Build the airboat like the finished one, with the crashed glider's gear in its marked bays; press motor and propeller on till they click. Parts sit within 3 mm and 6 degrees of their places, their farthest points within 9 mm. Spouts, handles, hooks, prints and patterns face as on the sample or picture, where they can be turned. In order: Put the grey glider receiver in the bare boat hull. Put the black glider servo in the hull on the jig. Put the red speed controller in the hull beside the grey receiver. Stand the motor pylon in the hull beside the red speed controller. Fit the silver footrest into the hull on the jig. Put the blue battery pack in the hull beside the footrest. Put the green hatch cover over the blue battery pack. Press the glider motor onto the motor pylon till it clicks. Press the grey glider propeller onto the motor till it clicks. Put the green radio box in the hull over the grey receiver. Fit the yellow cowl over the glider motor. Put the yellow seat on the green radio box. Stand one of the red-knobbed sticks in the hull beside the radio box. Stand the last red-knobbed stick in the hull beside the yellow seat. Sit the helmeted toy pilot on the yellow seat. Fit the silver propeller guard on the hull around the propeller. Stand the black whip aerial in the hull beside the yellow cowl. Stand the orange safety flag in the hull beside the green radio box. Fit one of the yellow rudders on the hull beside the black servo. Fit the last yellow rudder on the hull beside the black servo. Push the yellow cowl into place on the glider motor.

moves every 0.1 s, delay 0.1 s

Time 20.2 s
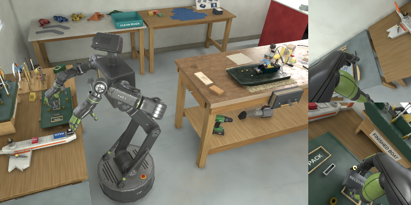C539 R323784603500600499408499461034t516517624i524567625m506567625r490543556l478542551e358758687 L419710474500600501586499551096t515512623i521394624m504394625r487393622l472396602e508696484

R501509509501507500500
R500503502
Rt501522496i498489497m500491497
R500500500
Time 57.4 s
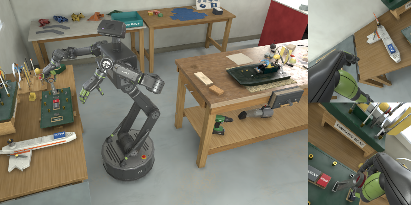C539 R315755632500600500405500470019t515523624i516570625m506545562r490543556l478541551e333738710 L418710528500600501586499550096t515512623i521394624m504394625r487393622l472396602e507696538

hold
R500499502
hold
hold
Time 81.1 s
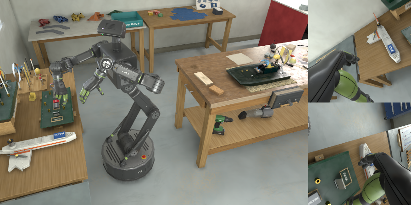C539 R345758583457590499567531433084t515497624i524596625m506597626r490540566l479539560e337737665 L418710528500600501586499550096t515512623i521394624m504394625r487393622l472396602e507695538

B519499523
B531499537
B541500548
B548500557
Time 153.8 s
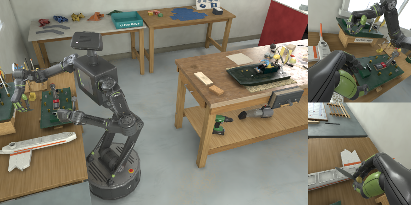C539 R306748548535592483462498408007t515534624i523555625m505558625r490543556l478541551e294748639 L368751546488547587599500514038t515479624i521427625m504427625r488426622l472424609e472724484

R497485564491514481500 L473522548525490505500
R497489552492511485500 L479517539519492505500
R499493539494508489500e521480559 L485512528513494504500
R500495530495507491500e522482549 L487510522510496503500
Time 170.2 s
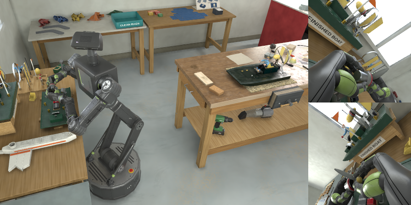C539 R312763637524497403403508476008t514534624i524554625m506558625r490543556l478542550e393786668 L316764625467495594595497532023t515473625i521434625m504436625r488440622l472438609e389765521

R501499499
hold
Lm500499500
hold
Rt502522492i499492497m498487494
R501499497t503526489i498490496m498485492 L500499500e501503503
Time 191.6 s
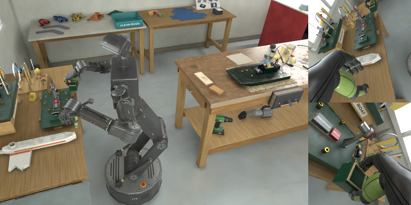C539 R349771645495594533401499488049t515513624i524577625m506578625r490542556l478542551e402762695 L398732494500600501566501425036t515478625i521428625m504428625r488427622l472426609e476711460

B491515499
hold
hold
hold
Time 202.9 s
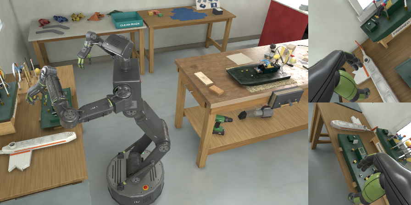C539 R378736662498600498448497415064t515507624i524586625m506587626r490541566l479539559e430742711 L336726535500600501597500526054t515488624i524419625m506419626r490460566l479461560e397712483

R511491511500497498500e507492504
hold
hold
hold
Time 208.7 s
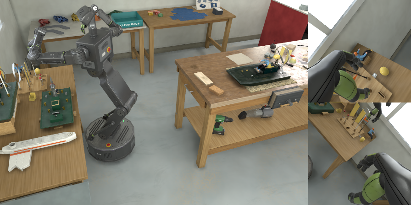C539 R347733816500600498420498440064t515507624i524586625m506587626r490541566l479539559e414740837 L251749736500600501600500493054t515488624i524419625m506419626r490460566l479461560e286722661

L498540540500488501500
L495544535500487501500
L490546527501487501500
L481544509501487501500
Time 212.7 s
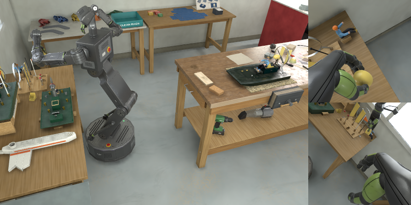C539 R347733816500600497420498440064t515507624i524586625m506587626r490541566l479539559e414739838 L255756750538583541584451522032t515479624i524432625m506432625r490458556l478459551e287729669

L490448500520500482500
L494452500518500484500
L501462500514499488500t501480495i499508498m499511496r500499500e499486501
L507473500509499492500e499488494
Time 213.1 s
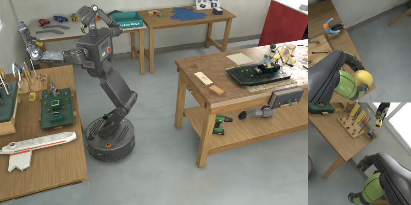C539 R347733816500600498420498440064t515507624i524586625m506587626r490541566l479539559e414740837 L252732752557555562567426503032t515479624i524432625m507432625r490458555l478458550e286722670

L506485499505500496500
hold
hold
hold
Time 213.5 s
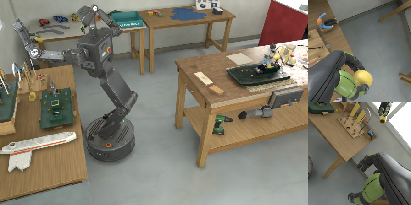C539 R347733816500600497420498440064t515507624i524586625m506587626r490541566l479539559e415740838 L253725752561544566561421497032t515479624i524432625m506432625r490457556l478458550e286719669

hold
hold
L501500498
hold
hold
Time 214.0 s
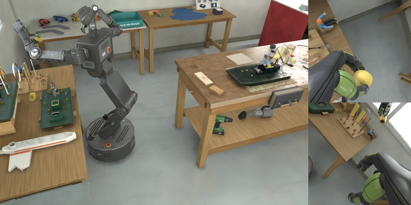C539 R347733816500600498420498440064t515507624i524586625m506587626r490541566l479539559e415740838 L253725752561544566561421497032t515479624i524432625m506432625r490457556l478458550e286719669

hold
B500500502
B498501508
B496502518
B493502528
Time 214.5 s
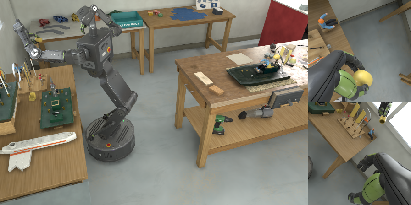C539 R345733815500600497421498439064t515507624i524586625m506587626r490541566l479539559e414740838 L253725750560544567561421498032t515479624i524432625m506432625r490457556l478458550e287719668

B491503536
B489504544
B487505553
B486505560
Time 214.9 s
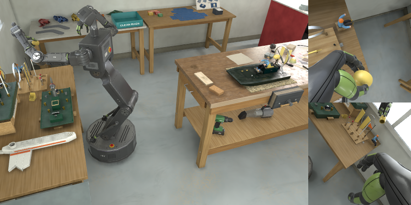C539 R337733806500600497428498430064t515507624i524586625m506587626r490541566l479539559e403740837 L253725731551544573561421505032t515479624i524432625m506432625r490457556l478458550e294719655

B484505566
B483505571
B482506576
B481506579
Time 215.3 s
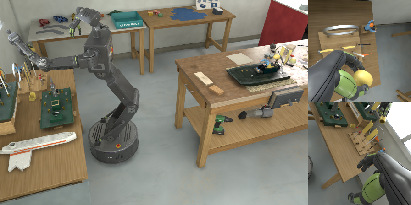C539 R323733786501600498446498416064t515507624i524586625m506587626r490541566l479539559e378740831 L258725694533544583558421519032t515479624i524432625m506432625r490457556l478458550e318719627

B480506581
B480506582
B480507583
B480507582
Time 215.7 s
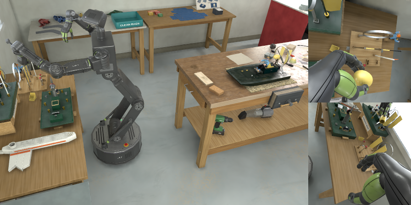C539 R314733766501600498465498406064t515507624i524586625m506587626r490541566l479539559e362740823 L270725661515544588553421531032t515479624i524432625m506432625r490457556l478458550e340719612

B481506580
B482506576
B483506572
B484505566
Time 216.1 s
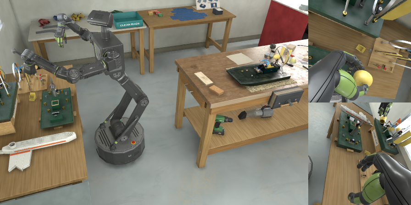C539 R310733741502600498488498401064t515507624i524586625m506587626r490541566l479539559e342740807 L292725630494544589544421542032t515479624i524432625m506432625r490457556l478458550e371719597

B485504560
B487504553
B489504546
Lt500480496i498509498m501511496 B491504538
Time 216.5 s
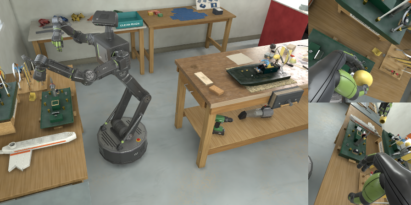C539 R311733723502600498506498400064t515507624i524586625m506587626r490541566l479539559e331740793 L312725610478544587536421549032t515479624i524432625m506432625r490457556l478458550e397719592

B493503529
B495502519
B498501509
hold
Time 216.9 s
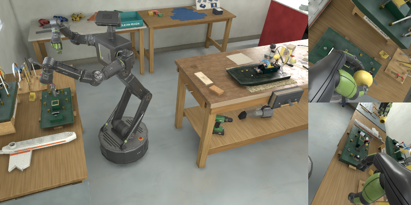C539 R312733715502600499513498401064t515507624i524586625m506587626r490541566l479539559e326739785 L322725602471544585532421552032t514479624i524432625m507432625r490457556l478458550e410719591

hold
hold
hold
hold
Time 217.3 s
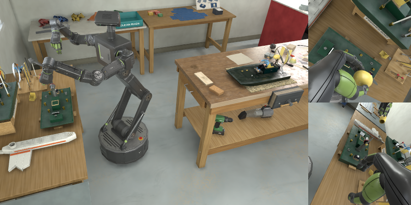C539 R312733715502600499513498401064t515507624i524586625m506587626r490541566l479539559e326740785 L322725602472544585532421552032t514479624i524432625m507432625r490457556l478458550e411719591

L503508504t502479495i498508498
L501519507501500501500
L499533509507500502500
L498542510513500505500
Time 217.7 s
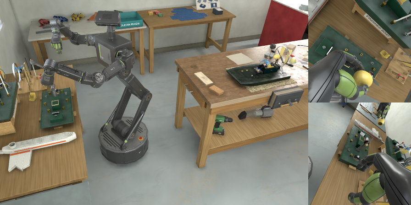C539 R312733715502600498513498401064t515507624i524586625m506587626r490541566l479539559e326740785 L322731604471543586533421551033t515479624i523432625m507432625r490457556l478458550e412723590

L499552509518500507500
L501556507521500508500
L502555507520500507500
L502547508517500506500
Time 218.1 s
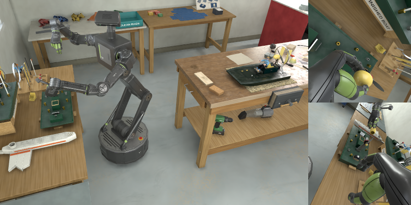C539 R312733715502600499513498401064t515507624i524586625m506587626r490541566l479539559e325739785 L321752608468515594541413528033t515479624i523432625m507432625r490457556l478458550e417743592

L501533511512500505500
L500520512508500503500
L500508508
L502502503501500500500
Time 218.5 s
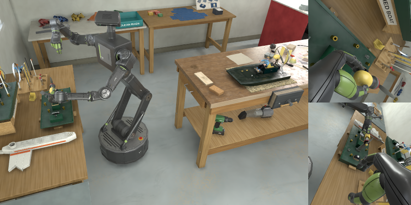C539 R312733715502600498513498401064t515507624i524586625m506587626r490541566l479539559e326740785 L320765613468498595546412514033t515479624i523432625m507432625r490457556l478458550e419756597

L502498500
hold
hold
hold
hold
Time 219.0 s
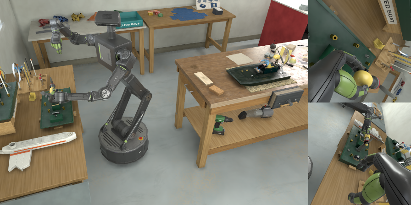C539 R312733715502600499513498401064t515507624i524586625m506587626r490541566l479539559e326739785 L321765613468498595546412514033t515479624i523432625m507432625r490457556l478458550e419757598

L501498500
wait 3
L501499501
L501499503
L501499505
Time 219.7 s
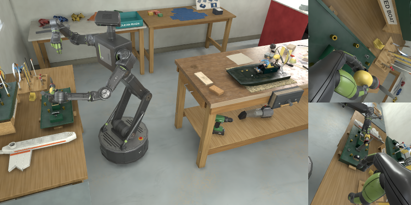C539 R312733715502600498513498401064t515507624i524586625m506587626r490541566l479539559e326739785 L320765613468498595546412514033t515479624i523432625m507432625r490457556l478458550e419756598

L501498505
L500498505499500500500
L500497505498500500500
L499496505497500500500
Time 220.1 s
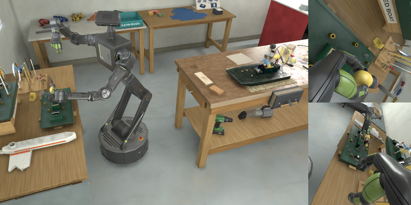C539 R312733715502600498513498401064t515507624i524586625m506587626r490541566l479539559e326740785 L320764615468499595546412514033t515479624i523432625m507432625r490457556l478458550e419757598

L499497505497500499500e498494497
L500497505497501499500
L500497505
L499498507t503478495m499512496
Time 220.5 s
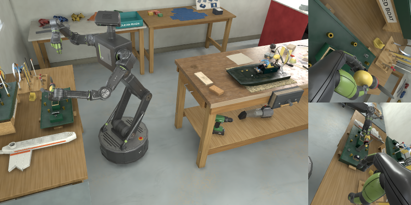C539 R312733715502600499513498401064t515507624i524586625m506587626r490541566l479539559e326739785 L319764617468503595545412518033t515479624i523432625m507432625r490457556l478458550e419755597

L499499508t503475493i499510497m499513495
L499499508t503472492i499511497m499514494
L500499508t503471491i499512496m499515494
L499499508
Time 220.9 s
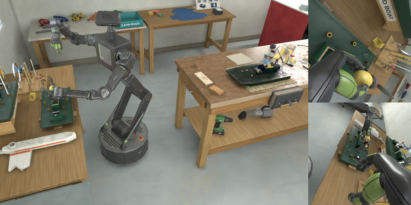C539 R312733715502600499513498401064t515507624i524586625m506587626r490541566l479539559e326740785 L318764619469503595545412518032t515479624i524432625m506432625r490457556l478458550e418755597

L499499508m500515494
L499499508
L499499508
L499499508t501472492i498512497
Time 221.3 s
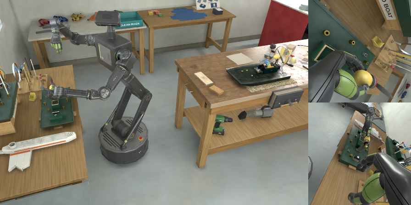C539 R312733715502600499513498401064t515507624i524586625m506587626r490541566l479539559e326740785 L318764621469504595545412518031t516478624i524432625m506432625r490457556l478458550e418756598

L499499509
L499499509
L499499508
L499499508
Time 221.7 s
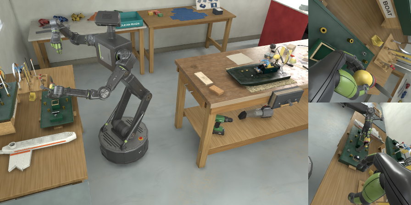C539 R312733715502600499513498401064t515507624i524586625m506587626r490541566l479539559e326740785 L317764623469503595545412518031t516478624i524432625m506432625r490457556l478458550e417757599

L499499507t500475493i498511497m500513495
L498499510t500472492i498512497m500514495
L501499501
hold
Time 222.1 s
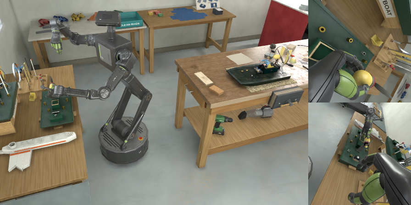C539 R312733714502600499513498401064t515507624i524586625m506587626r490541566l479539559e325740785 L317764624468503595545412518031t516479624i524432625m506432624r490457556l478458550e417757599

Lm500515494
hold
L501499502
hold
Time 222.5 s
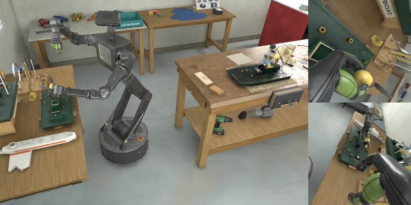C539 R312733715502600498513498401064t515507624i524586625m506587626r490541566l479539559e326740785 L317764624469503595545412518032t516479624i524432625m506432625r490457556l478458550e417757599

Lt499475493i498511497m500513495
L501499501501500501500t498480495i499508498m500511496
L502500500502500501500t497483496i499507499m500510497
L502500499502500501500t497486497i499505499m501508497
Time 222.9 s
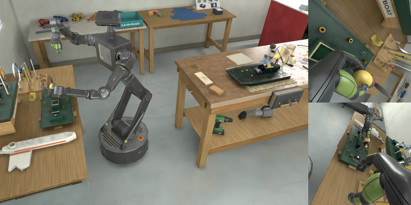C539 R312733715502600499513498401064t515507624i524586625m506587626r490541566l479539559e326740785 L317764624469502595545412517032t516479624i524432625m506432625r490457556l478458550e417757599

L502500499502500501500t497487497
L502500499t498488498i499504499m501507498
L502500499501500501500t498489498i499503499m500506498
Lt499489498
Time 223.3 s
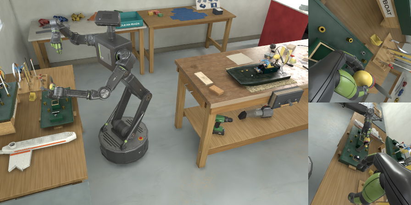C539 R312733715502600498513498401064t515507624i524586625m506587626r490541566l479539559e326739785 L317764623469500595546412515033t514480625i523432625m507432625r490457556l478458550e417758600

Lt499489498i500502499
L502499500t499490498
Li500502500m500505499
Lt500493499m500504499
Lt500498500i500501500m500501500
Lt500501500i500499500m500499500
Lt500503500i500496500m500497500
Lt500505500i500493500m500493500
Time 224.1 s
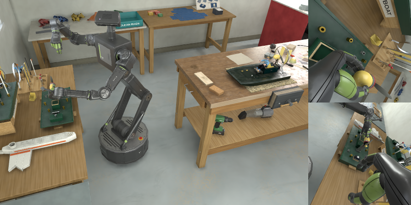C539 R312733715502600498513498401064t515507624i524586625m506587626r490541566l479539559e326739785 L317764623469499595546413515035t514482625i524431625m507431625r490457556l478458550e418758600

Lt500507500i500490500m500489500r500501502l500501501
Lt501504500r500502506l501502505
Lt501501500r500502504l501503505
Lm500499500r500501506l501501506
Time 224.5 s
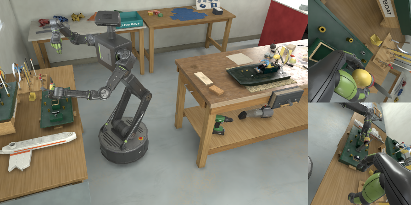C539 R312733715502600498513498401064t515507624i524586625m506587626r490541566l479539559e326739785 L317764623469499595546413515052t514488625i524421625m507421625r490458558l478459552e418758600

Lr500501505l500501504
Lr500501505l500500504
Lr500500502l500500502
Lr500500501
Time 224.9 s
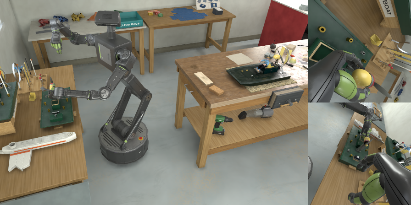C539 R312733715502600499513498401064t515507624i524586625m506587626r490541566l479539559e326739785 L317764623469499595546413515052t515487625i524420625m507420625r490460565l478461559e418758600

hold
hold
L505499490
L509499479t500501500i500498500m500499500
L513498470499501500500
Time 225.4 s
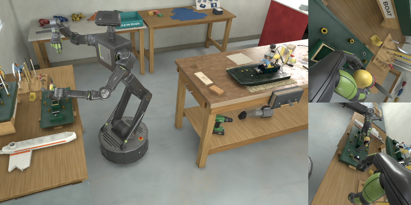C539 R312733715502600498513498401064t515507624i524586625m506587626r490541566l479539559e326739785 L318764620468499595546413515052t515487625i524420625m507420625r490460566l478461560e418758599

L517496466497502499500
L527491462492502498500
L537486459489503497500
L543483458487505497500
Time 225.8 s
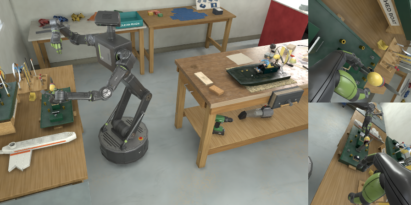C539 R312733715502600498513498401064t515507624i524586625m506587626r490541566l479539559e325739785 L329762603472510595544413522054t515488625i524419625m507419625r490460566l478461560e424752592

L545482459486505497500
L546481461485505496500
L546481462485506496500e526475482
L547481462484506497500
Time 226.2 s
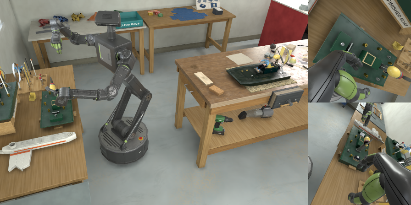C539 R312733715502600498513498401064t515507624i524586625m506587626r490541566l479539559e326740785 L346756588479529593542417536054t515488625i524418625m507419625r490460566l478461560e432745585

L547481462484506498500
L547481463484506498500
L547481464483506498500
L548481464483506498500
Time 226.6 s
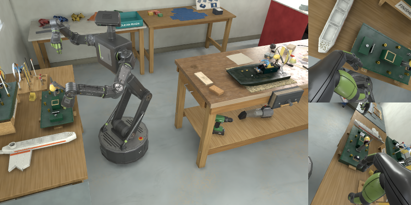C539 R312733715502600498513498401064t515507624i524586625m506587626r490541566l479539559e326740785 L366749571487551585543426551054t515488625i524418625m507419625r490460566l478461560e443736579

L548481465483505498500
L548482465484505499500e531476494
L548482465484505499500e531477496
L548482464484505499500e528482499
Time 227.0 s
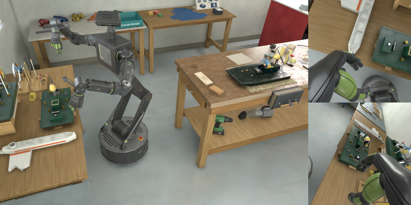C539 R312733715502600499513498401064t515507624i524586625m506587626r490541566l479539559e326740785 L386742555495571570547439565054t515488625i524418625m507419625r490460566l478461560e456727576

L547483465485505499500e525486501
L545484466486505500500
L542485468487504500500
L534488474490503500500
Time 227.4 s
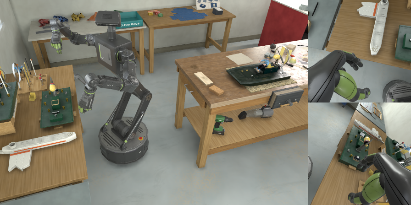C539 R312733715502600499513498401064t515507624i524586625m506587626r490541566l479539559e326740785 L406736539499585553551454573054t515488625i524418625m507419625r490460566l478461560e467720576

L524491482493502500500
L513495491
hold
hold
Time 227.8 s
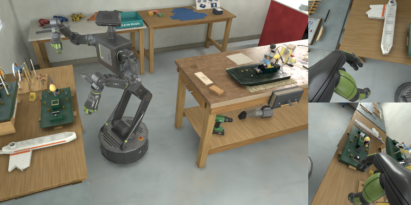C539 R312733715502600499513498401064t515507624i524586625m506587626r490541566l479539559e326740785 L415734532500589546553461575054t515488625i524418625m507419625r490460566l478461560e472718576

L500499501
hold
hold
B500496496
B500489488
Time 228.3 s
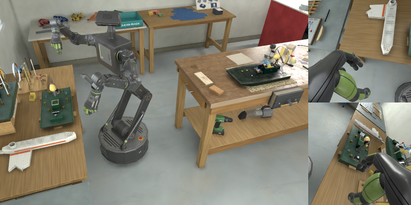C539 R312733715502600499513498401064t515507624i524586625m506587626r490541566l479539559e326740785 L415734532500589546553461575054t515488625i524418625m507419625r490460566l478461560e472718576

B500480477
L497497505499501500500 B499472468
B498464460
B498457453
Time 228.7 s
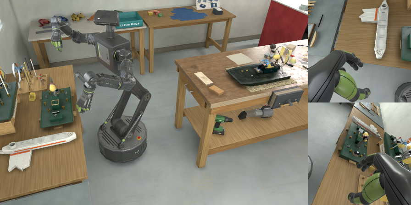C539 R309733727502600499507499400064t515507624i524586625m506587626r490541566l479539559e326740796 L400734538503589546558461572054t515488625i524418625m507419625r490460566l478461560e459718580

B498451446
B497446440
B496442434
B496439430
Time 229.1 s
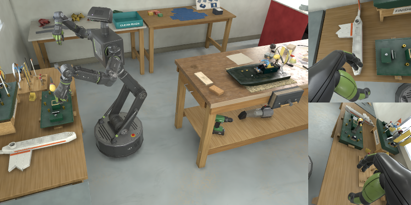C539 R301733761502600498492498400064t515507624i524586625m506587626r490541566l479539559e329740827 L362734561510589545568461562054t515488625i524418625m507419625r490460566l478461560e427718592

B496436428
B496435427
B495434426
B495435427
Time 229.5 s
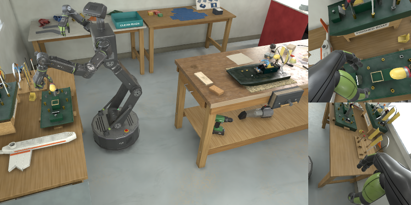C539 R301733815501600498468498405064t515507624i524586625m506587626r490541566l479539559e346740877 L312734606521589541581461543054t515488625i524418625m507419625r490460566l478461560e379718624

B496437430
B496441433
B496445437
B497450443
